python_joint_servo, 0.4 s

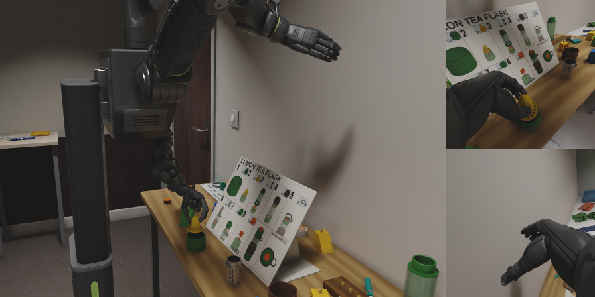R joints 1 126 25 138 62 -69 170, 475 -275 616, 85 31 -43, 33 -94 -4, 81, tips 13 -10 103, 18 89 104, 3 90 105, -11 90 102, -24 88 86. L joints 28 27 -107 123 -22 -67 109, 200 -75 98, -12 -47 -88, -97 26 -1, 21, tips 13 -22 104, 20 -55 105, 5 -56 105, -9 -36 47, -18 -35 42. Torso joints 923. Base. Camera -158 -1063 586, 40 88 -24, 91 -41 2
right.servo_j([0.025, 2.193, 0.440, 2.414, 1.076, -1.211, 2.961])
right.gripper.move(0.081)
right.move_thumb(0.013, -0.010, 0.103)
right.move_index(0.018, 0.089, 0.104)
right.move_middle(0.003, 0.090, 0.105)
right.move_ring(-0.011, 0.090, 0.102)
right.move_little(-0.024, 0.088, 0.086)
left.servo_j([0.489, 0.477, -1.859, 2.148, -0.382, -1.175, 1.903])
left.gripper.move(0.021)
left.move_thumb(0.013, -0.022, 0.104)
left.move_index(0.020, -0.055, 0.105)
left.move_middle(0.005, -0.056, 0.105)
left.move_ring(-0.009, -0.036, 0.047)
left.move_little(-0.018, -0.035, 0.042)
torso.move(0.923)
base.move(0.000, 0.000, 0.000)

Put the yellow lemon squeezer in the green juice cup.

right.servo_j([0.025, 2.192, 0.439, 2.414, 1.075, -1.210, 2.961])
left.servo_j([0.489, 0.474, -1.862, 2.118, -0.376, -1.142, 1.903])
left.gripper.move(0.007)
left.move_thumb(0.014, -0.038, 0.100)
left.move_index(0.019, -0.047, 0.102)
left.move_middle(0.005, -0.048, 0.102)
